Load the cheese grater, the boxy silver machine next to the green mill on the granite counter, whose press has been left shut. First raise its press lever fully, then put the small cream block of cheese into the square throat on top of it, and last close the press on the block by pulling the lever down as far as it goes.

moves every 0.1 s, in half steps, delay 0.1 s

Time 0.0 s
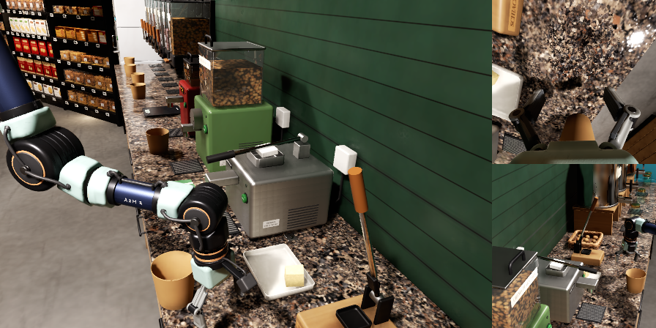C525 R490643382513599499431508428096e410571400

hold
R490490513499496496500
R478476533497490487500
R462464555497482480500
R454454570496478475500
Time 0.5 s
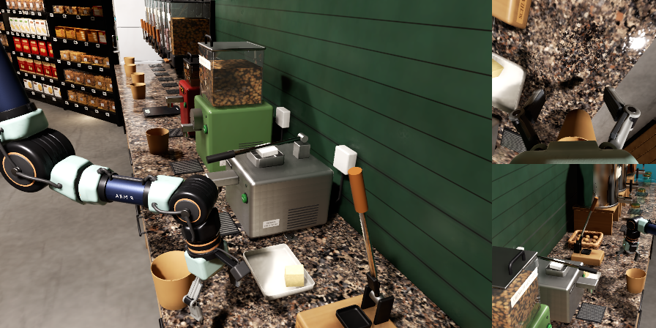C525 R487640386519598498436511424096e404573402

R448448577496476472500
R447446581495474471500
R451448580495474471500
R453448583496474470500
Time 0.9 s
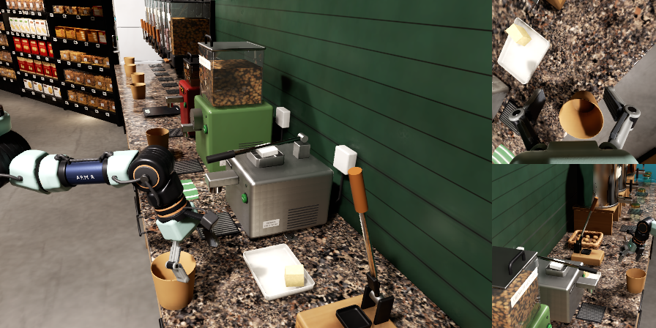C525 R477628403539592499453519414096e381576407

R458452582496474470500
R462454584496474470500
R466454589496474470500
R472456591498474471500
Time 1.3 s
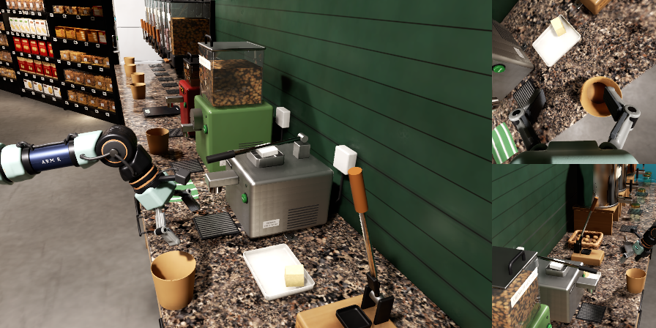C525 R468618420557582504474523406096e362573403

R477460593498474471500
R482462596496474470500
R487464597496474470500
R493468600496472470500
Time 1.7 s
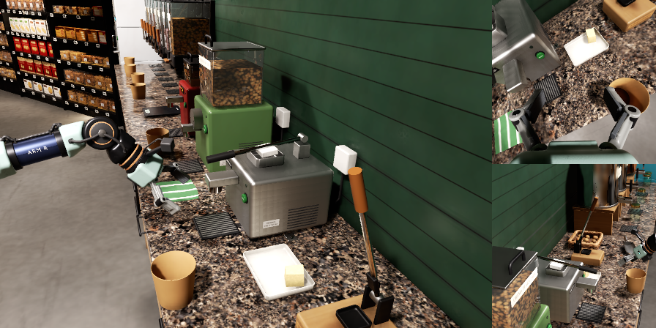C525 R464610439572569513496522403096e357570391

R497472602496472470500
R501472604498474471500
R507476602496474472500
R509480595497476474500
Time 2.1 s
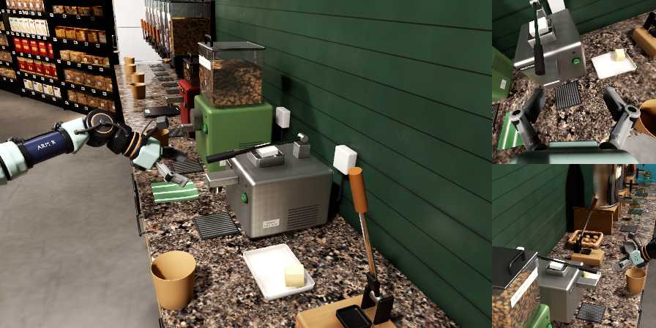C525 R463604461581553525519517403096e366572387

R509484582498480478500
R509488567498482481500
R506494543498488488500
R502498519
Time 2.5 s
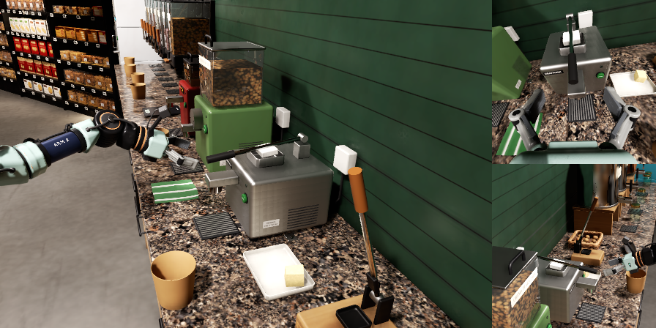C525 R465601476584541535534511406096e373574392

hold
hold
R503502500500500500460
R523506507500500500460
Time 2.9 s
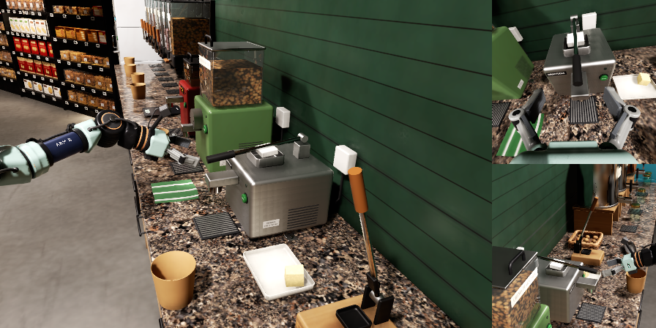C525 R466600478584540536535511407096e374574393

R546510512500500500460
R561512518500500500460
R562516517500498500467
R554514516
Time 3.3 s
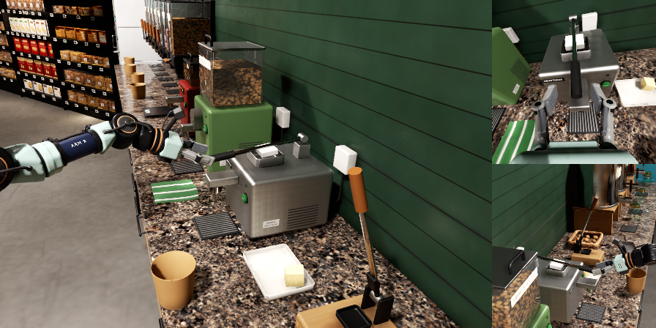C525 R475603481584540536535510407056e377575399

R543510512
R522506508
R508502501
hold
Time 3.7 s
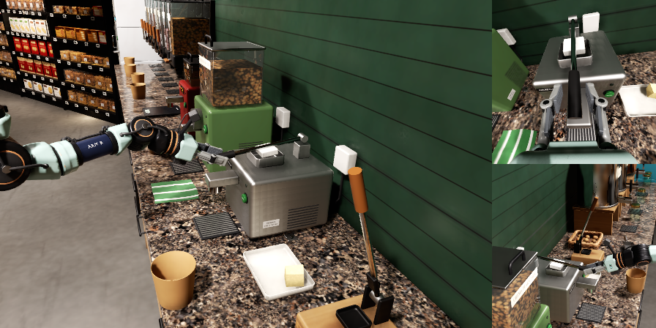C525 R483605483584540537536510407040e382576405

R500500500500500500475
hold
hold
hold
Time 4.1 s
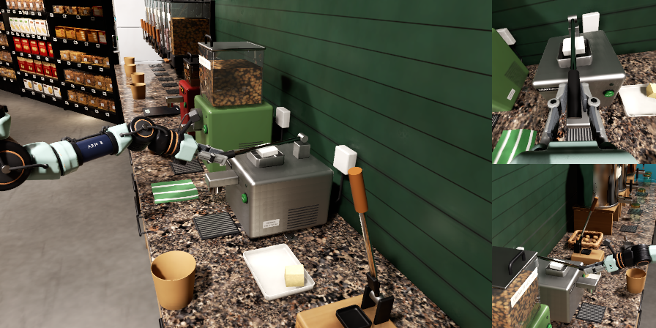C525 R483605483584540537536510407021e382576406

R498494501
R497470500500502503500
R497440500498502504500
R501416502497504505490
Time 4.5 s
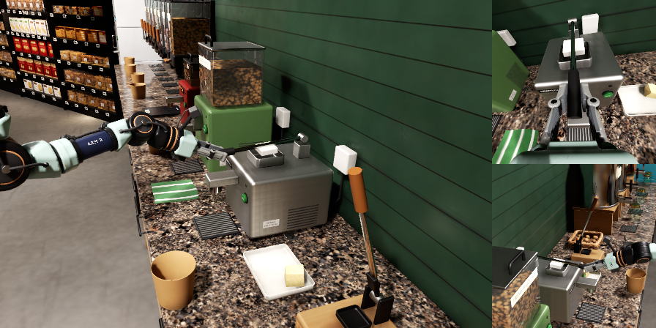C525 R483601483583542536535511407022e382576405

R508400504498504507500
R519394508498504507500
R527392512497504505500
R537398514497504505500
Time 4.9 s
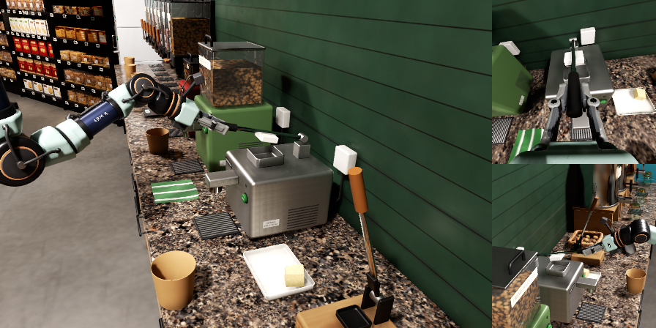C525 R485580483582548532531510405022e387575410

R545398518498504507500
R555404521496502508500
R561406523495502509500
R568416525493502511500
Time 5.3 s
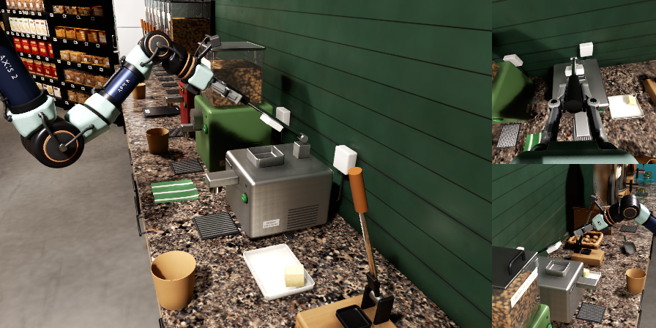C525 R492562486580553529529508405022e401572424

R575420527494504512500
R580428531493502513500
R582438529493502513500
R576452529494502512500
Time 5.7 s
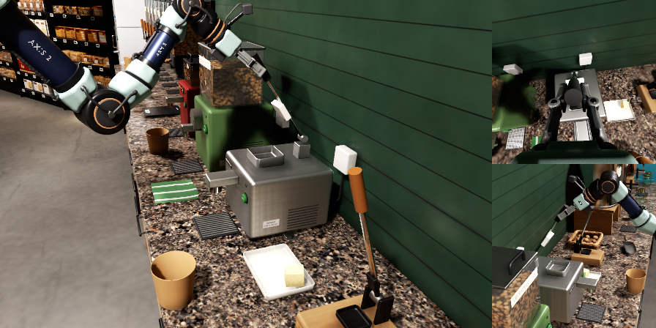C525 R510543493573564523526505404022e422559440

R571462525495502509500
R555472521495500507500
R540480515498500504500
R521488507500500500500
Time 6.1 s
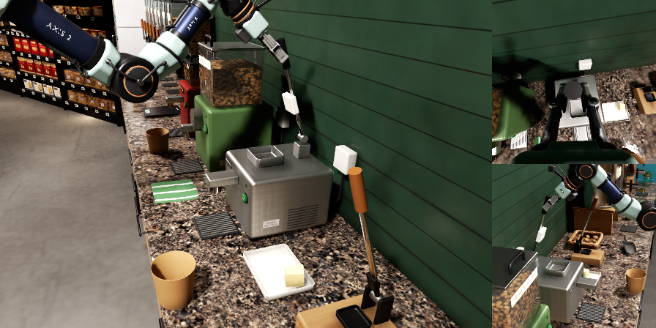C525 R523537498567571519525503403022e436544449

R515488506
hold
hold
R515492506502500493520
hold
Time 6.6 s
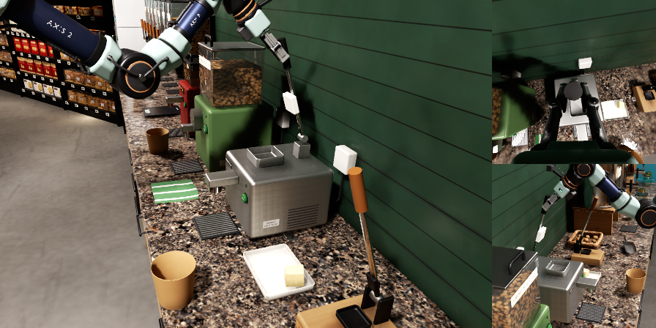C525 R523537498566573519525503403021e438541450

hold
R499502498
hold
hold
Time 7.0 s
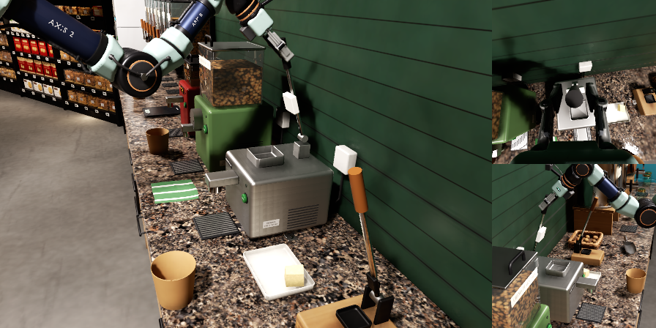C525 R525535498568571519525503403042e438541450

R487502493500500500527
R465504479500502500500
R448516460499504498500
R442536444499506498500
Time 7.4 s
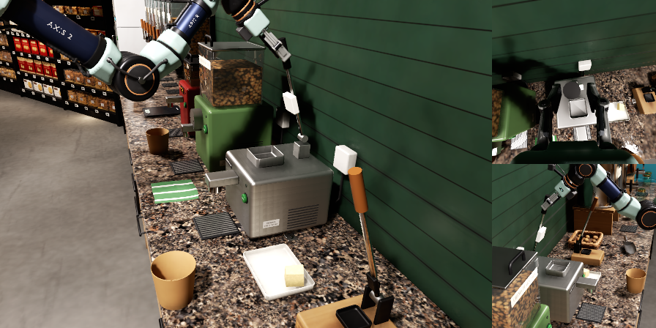C525 R522536496568571519524503403050e436544449

R454556432499508498500
R480572429499508498500
R498580433499506498500
R505584432499506498500
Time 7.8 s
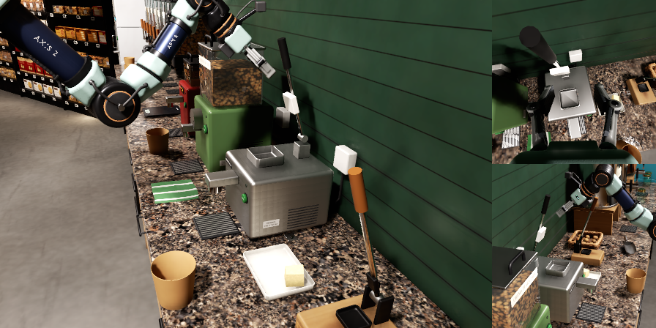C525 R513546483570569516520502402069e427557440

R508586433500506497500
R509584434500506497500
R507584435499506498500
R507582435498506497500
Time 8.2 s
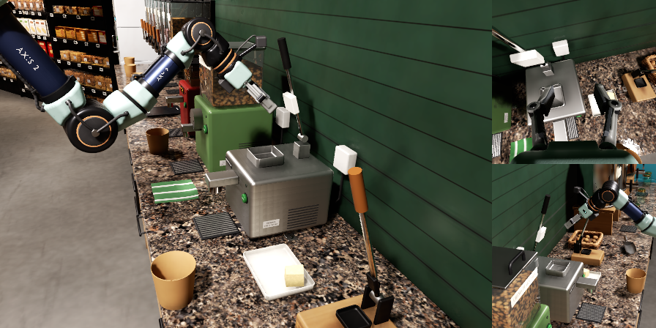C525 R514564469572568513516502401069e418566428

R507584435498506497500
R507582435500506497500
R509582434500506497500
R508586433500506497500
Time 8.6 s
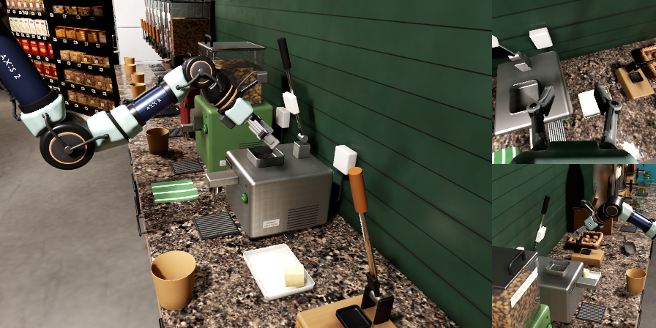C525 R516582455574567509512501401069e409571419

R509582437500506497500
R507584435499508498500
R509582437499506498500
R507584435498506497500
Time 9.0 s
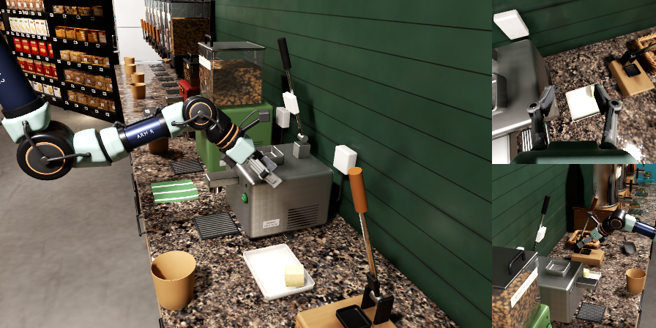C525 R518600441575566506507501400069e403573413

R507582435498506497500
R507574441500506497500
R509562450
R506552459499504498500
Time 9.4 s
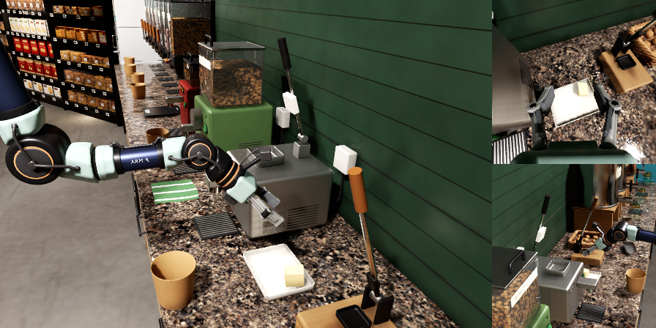C525 R520617428576565502503500400069e401574410

R504534473
R501516489
hold
hold
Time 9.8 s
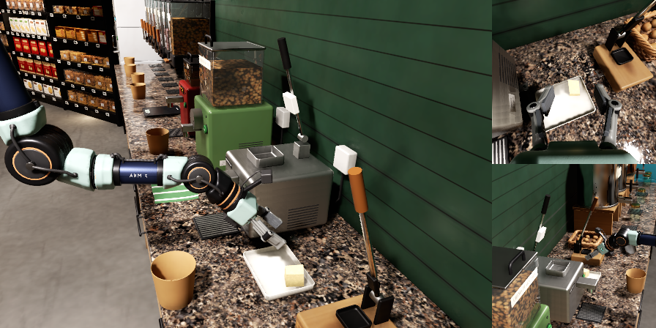C525 R521625422577564501501500400069e402574409

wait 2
R500500500
R500510500e500510500
R500526500e500526500
R500540500e500538500
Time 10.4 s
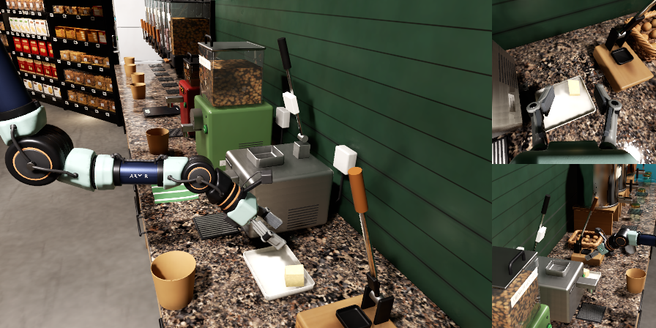C525 R521626422577564501501500400069e402574409

R500550500e501542502
R500550500e501542502
R500544500e500542500
R500532500e497544500
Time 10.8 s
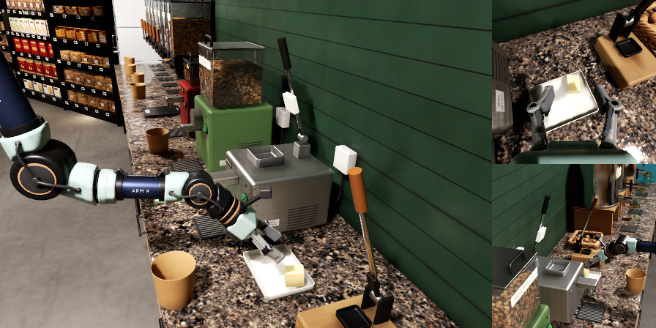C525 R521636422577564501501500400069e402582409

R500514500e497530500
hold
hold
hold
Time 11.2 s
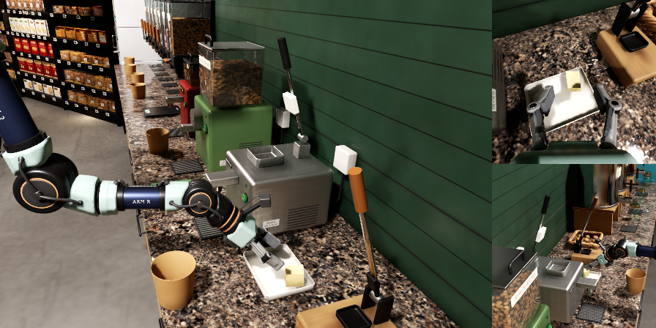C525 R521640422577564501501500400069e402589409

hold
R521518501500500500493
R540536502500498500500
R550546501
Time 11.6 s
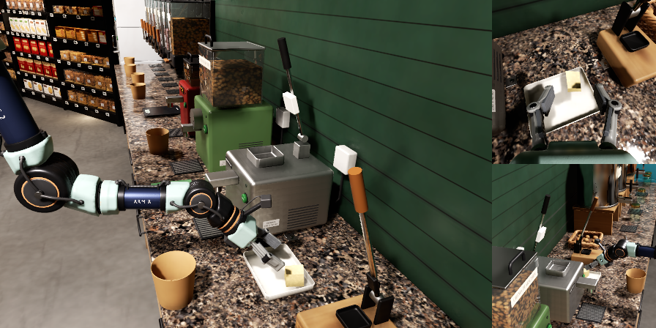C525 R522642422577564501501500400067e404588410

R541554500
R531548501
R518538501
R507522499
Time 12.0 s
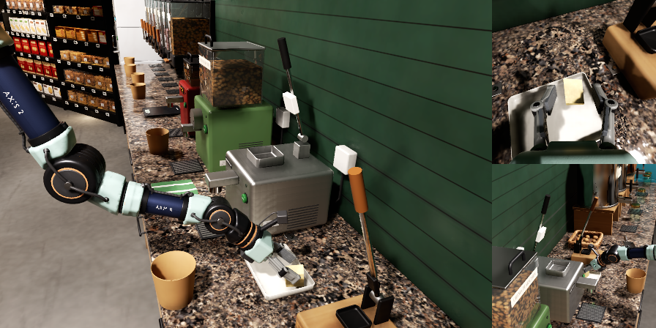C525 R531652422577564501502500400062e417584411

R503508500
hold
R500500500500498500469
hold
